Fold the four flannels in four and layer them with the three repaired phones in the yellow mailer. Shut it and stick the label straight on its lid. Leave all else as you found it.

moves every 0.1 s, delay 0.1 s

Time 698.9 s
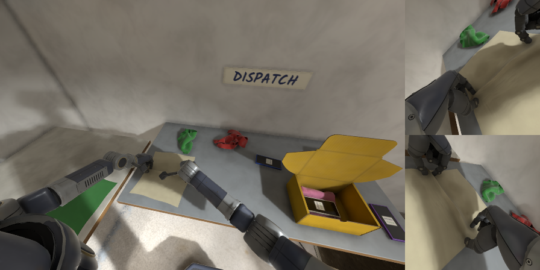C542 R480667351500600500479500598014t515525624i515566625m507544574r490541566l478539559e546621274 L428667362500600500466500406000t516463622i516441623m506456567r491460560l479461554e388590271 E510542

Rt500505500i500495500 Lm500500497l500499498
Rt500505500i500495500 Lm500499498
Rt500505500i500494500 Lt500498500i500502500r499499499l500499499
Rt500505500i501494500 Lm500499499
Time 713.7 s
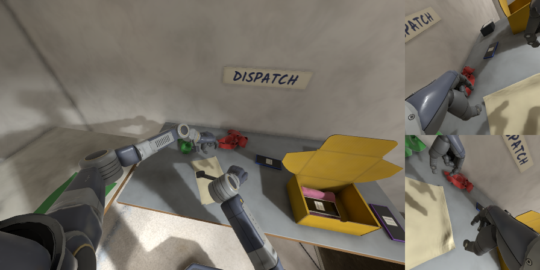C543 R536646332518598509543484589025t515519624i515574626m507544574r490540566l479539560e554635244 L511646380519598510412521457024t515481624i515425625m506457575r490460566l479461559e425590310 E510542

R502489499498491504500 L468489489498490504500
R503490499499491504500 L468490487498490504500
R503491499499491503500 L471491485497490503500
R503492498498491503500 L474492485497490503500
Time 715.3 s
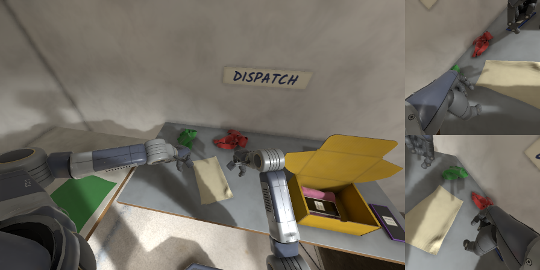C543 R542637344500600501476499597025t515519624i515574626m507544574r490540566l479539560e559631258 L480637346501600501462501407024t515480624i515425625m506457575r490460566l479461559e396574295 E510542

R502499503 L499500492
R501500500
hold
hold
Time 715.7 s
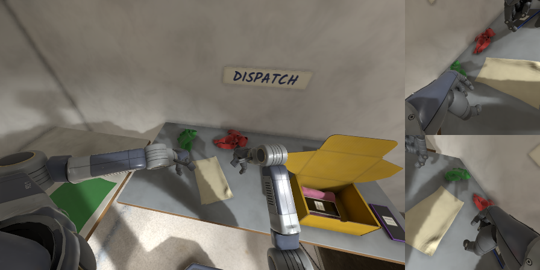C543 R542637346500600500472500596025t515519624i515574626m507544574r490540566l479539560e560630259 L480637344500600500466500406024t515480624i515425625m506457575r490460566l479461559e396574294 E510542

R498501501500499501500t500502500i500496499 L503500500500499499500t500498500i500502500
R496503503t500507499i501492498m500500498r500501498l500500498 L506502501500497498500t500494499i500506499m500500498r500500498l500500499
R494504504499498502500t500502500i500497500m499500500r500501500l500500499 L509505501499496497500t500499500i500501500m500500499r500500499l500501500
R492506505498497504500i500502500l500500501 L511506501499494496500t500495499i500505499m500500499l500500499
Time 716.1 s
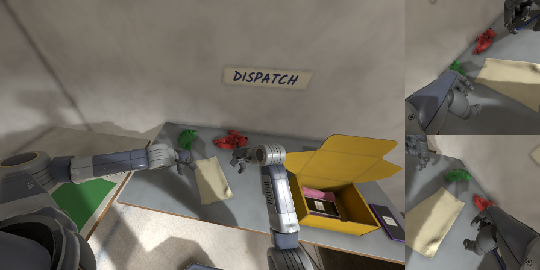C543 R541638347499600499471500596019t515522624i516569624m507544573r490540565l479539559e560630260 L481638344502600500469500405020t515477624i515429625m506457574r490460565l479461559e397576295 E510542

R491508507498496505500i499504501r500500501l500500501 L513507502500493496500t500500501i500500501m500500501r500500501l500500501
R490509508499496505500m500500501 L513509502500493495500t500496500i500505500m500500499r500500499l500499499
R490510507499496505500t500499500 L513510502499492495500t500502501i500498501m500500501r500500501l500500501e510515504
R490510506498495505500 L513510502499492495500e511515504
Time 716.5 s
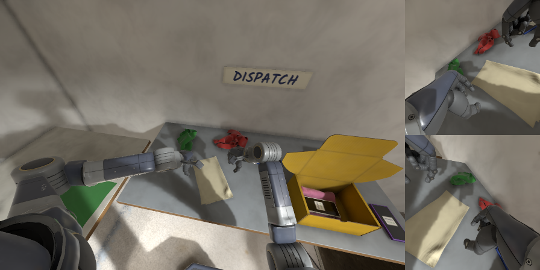C543 R536642351492600496465501594022t515521624i515573625m506544574r490541566l478539560e559629262 L487642346509600499479501402016t515475624i515431625m506457573r490460565l478461559e400583296 E510542

R490511506498495505500 L512511502500492495500t500503500e510517502
R491512505499496505500 L511512501500492494500e510518500
R492512504499496505500 L510512501499492494500
R492511504498495505500 L510512501499492495500
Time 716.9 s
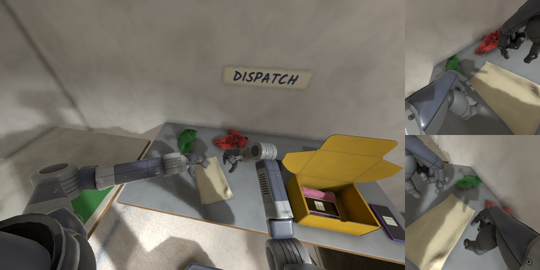C543 R531648353484598492458501591023t515521624i515573626m506544574r490541566l478539560e559628264 L493648347519598499493501400020t515478624i515428626m506457574r490460566l478461560e406591297 E510542

R493512503498495505500 L509512501500492495500
R493513502499496505500 L509513501500492495500
R493513501499497504500 L509513501500494496500
R493514500 L508513501500497498500
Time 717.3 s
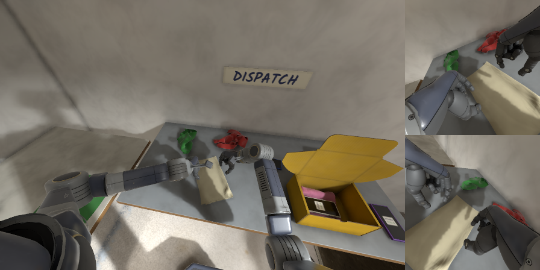C543 R528653355478597488453500588023t515521624i515573626m506544574r490541566l478539560e559627265 L496653348525597501503500400021t515478624i515428626m506457574r490460566l478461560e409598296 E510542

R494515499 L507514501
R494515499 L507515500e509505503
R495515499 L506515500
R496516499 L504515500
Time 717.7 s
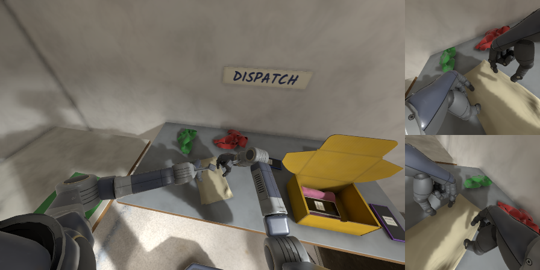C543 R525660355477597488452500588023t515521624i515573626m506544574r490541566l478539560e558627265 L500660349526597501505500400021t515478624i515428626m506457574r490460566l478461560e413602296 E510542

R498514499 L503514499
R500512498 L501512499
R501509499 L500509499
R501506499 L500506499
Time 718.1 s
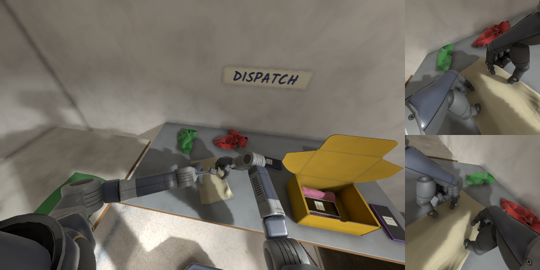C543 R524666355478597487452500588023t515521624i515573626m506544574r490541566l478539560e558628263 L500666349526597501505500400021t515478624i515428626m506457574r490460566l478461560e415605295 E510542

R500503499 L500503499
hold
hold
hold
Rt500505500i500495500 Lt500496501i500506500
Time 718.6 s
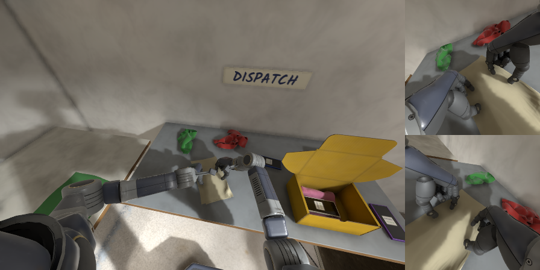C542 R524667355477597488452499588023t515520624i515572625m506544574r490541566l478539560e558628264 L500667349526597501505500400020t515478624i515428626m506457574r490460566l478461560e415605295 E510542

hold
Lt500495500i500506499
Rt500504500i500494500 Lt500494500i500507500
Rt500504500 Lt500494500
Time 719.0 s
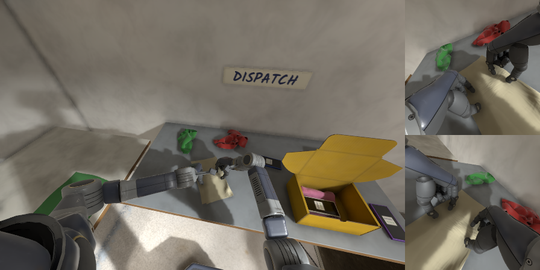C542 R524666356477597488452499588017t516525624i515569626m506544574r490541566l478539560e558628264 L501666349526596501505500400015t516475625i516435625m506457574r490460566l478461560e415605295 E510542

Ri500494500 Li500505500
R501503498t499504500i500493500 Lt499493500i500507500
Rt499504500 Lt499493499i500507499
Rt499504500i500492499 Lt499492499i501506500
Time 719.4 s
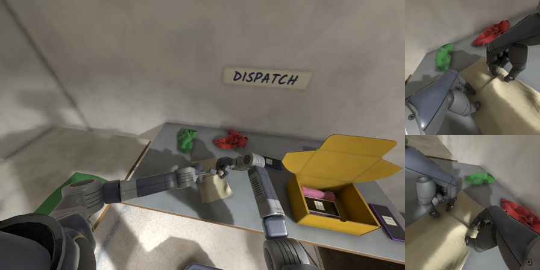C542 R524666356477597489452499588011t515528624i515565626m506544574r490541566l478539560e558628264 L501666349526596501505500400008t516472625i516440626m506457574r490460566l478461560e415605295 E510542

Rt500504500i501492499 Lt499492499i501507499
Rt500505500i501492499 Lt499498500
Rt500505500 Li501507499
Rt500506500i501494500 Lt498501499
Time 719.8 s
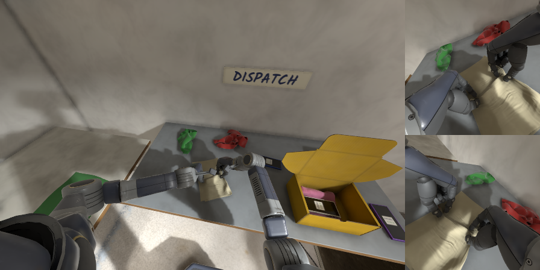C542 R524666356477597488452499588004t516532625i516557626m506544574r490541566l478539560e558628264 L501666349526596501505500400000t517467625i517447626m506457574r490460566l478461560e415605295 E510542

Rt499507500i500494500 Li501505499
Rt499507499i500493499 Lt498496499i500502499
Rt499508499i501492498 Lt499491498i501506498m500500499r500500499l501500499
Rt499506498i501495498 Lt499486497i501510496m500500497r500500497l501500497
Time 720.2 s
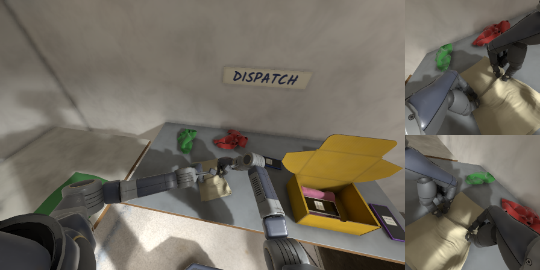C542 R524666356477597488452500588000t516535625i516554626m506544574r490541566l478539560e558628264 L501666349526596501505500400000t517467624i517452625m506457574r490460566l478461560e415605295 E510542

Rt500510497i502490497m500500499r500500499l500500499 Lt500483495i502512495
Rt500515495i502487495m500500497r500500497l501500497 Lm500500497r500500497
Rt500516494i502485494 Lt500483495m500500497r500500497l501500497
Rm500500497r500500497 Lm500500497
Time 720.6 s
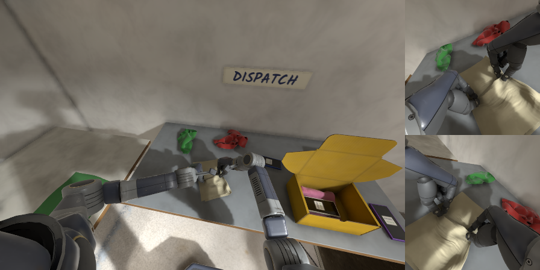C542 R524666355477597488452500588000t516537625i517551625m506544572r490541564l479539557e558628264 L501666349526596501505500400000t517466625i518453624m506457570r490460562l479461556e415605295 E510542

Rm500500497r500500497l501501498 Lm500500497r500500497
Rm500500497l501500498 Lm500500497r500500497l500500498
Rm500500497r500500497l500500498 Li500509496m500500497l500500498
Rm500500497r500500497l500500498 Lt500484495m500500497r500499497l500499498
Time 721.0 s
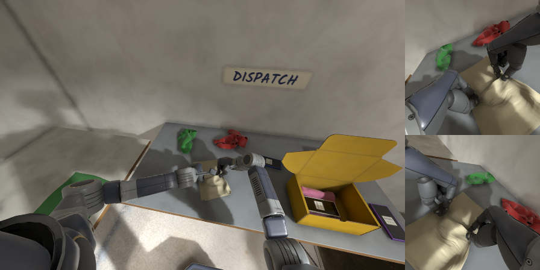C542 R524666355477597488452500588000t516537625i517551625m506544569r490541561l479540555e558628264 L501666349526596501505500400000t516464624i519456623m506457567r490460559l479461554e415605295 E510542

Rm500500497l500500498 Lm500500497
Rm500500497r500501497l500501498 Li497508496m500499498l500499499
Rm500500497l500501498 Lm500499498r499499499l500499499
Lm500499499
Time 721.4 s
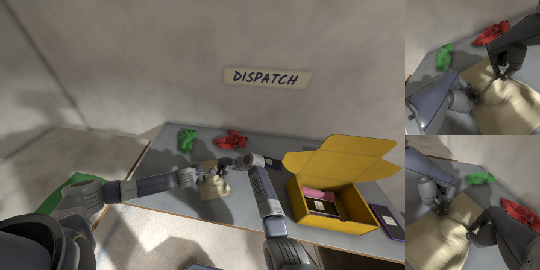C542 R524666356477597488452500588000t516537625i517551625m506544565r490541558l479540553e558628264 L501666349526596501505500400000t516463624i524456623m506456564r491459557l479460552e415605295 E510542

Rm500501498r499501499l500501499 Lm500499499r499499499l500499499
Rl500501499 Lt500487496i496506497m500500501r500499500l500499500
Rr500501499 L498501500t500498499i495495501m500501505r500500502l501501503
Rr500501499 L498500500t499511500i494480503m500501509r500501505l501502507
L499498500t499516500i496476502m500499508r500503506l500501505
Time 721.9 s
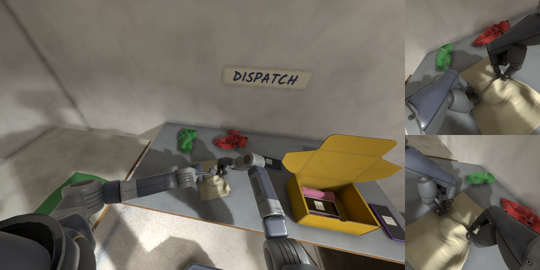C542 R524666355477597488452500588000t516537625i517551625m506545563r490542556l478542551e558628264 L500666349526597501505500400000t516464624i519450625m506456567r490459559l479460554e415605295 E510542

L499496500t499518500i496473500m500500506l500501503
L500495500t499513500i497485499m500500504r500501503l500500502
L500495500t500504500i499495499m500500502
L500496500t500499500i500501500m500500501l500500502e500495504
